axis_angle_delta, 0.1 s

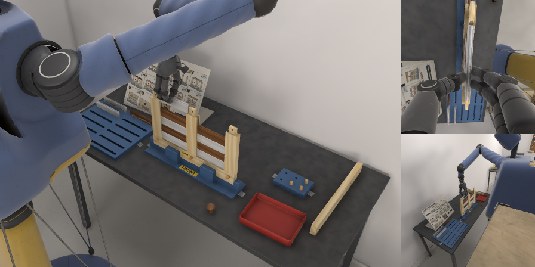R 583 -141 306, -8 -2 -100, -100 0 8, 5, tips 0 -14 176, 15 13 178, -15 13 178. Base. Camera -508 -1116 1331, 61 46 -64, 60 -80 0

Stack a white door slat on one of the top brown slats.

position: -0.1 -0.3 -1.6; rotation: 1.00 -0.01 -0.05 0.7; gripper: 0.0; thumb: 0.0 1.4 -0.6; index: 0.0 -1.1 -0.5; middle: 0.0 -1.0 -0.4
base: 0.0 0.0 0.0
